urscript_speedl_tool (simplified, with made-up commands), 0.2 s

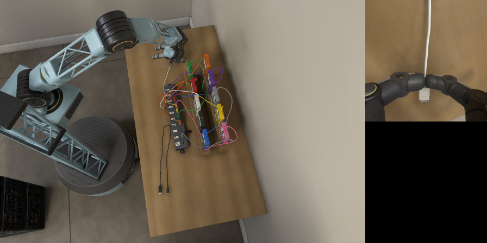R -66 1386 925, -14 97 18, -95 -19 27, 0, tips 0 -13 158, 30 114 166, 0 7 161, -30 113 166. Base. Camera 1420, 0 94 35, 100 0 0

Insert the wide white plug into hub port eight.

speedl(in_tool([-0.002, -0.002, -0.002, 0.00, 0.00, 0.00]), a=5)
rq_move(255)
set_thumb([0.000, 0.000, 0.000])
set_index([0.000, -0.014, 0.005])
set_middle([0.000, 0.000, 0.000])
set_ring([0.000, -0.024, 0.013])
set_base([0.000, 0.000, 0.00])
